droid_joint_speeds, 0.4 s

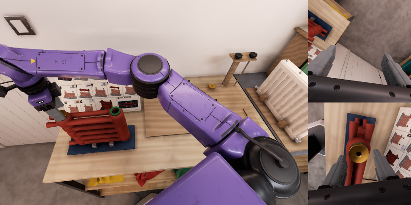R joints 102 -7 86 51 65 114 -63, 550 87 268, 0 -1 -100, 99 -11 0, 54. L joints 169 2 -19 86 33 -100 12, 469 373 460, 0 0 -100, 0 100 0, 94. Torso joints 835. Base. Head -33 52. Camera 114 -40 694, 52 -34 -78, -54 -84 0

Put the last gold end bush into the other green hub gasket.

[0.03, 0.75, -0.01, 0.86, -0.08, 0.06, 0.06, 0.43, 0.00, 0.00, 0.00, 0.01, -0.01, 0.01, -0.01, 0.00, 0.004, 0.000, 0.000, 0.000, 0.00, 0.00]
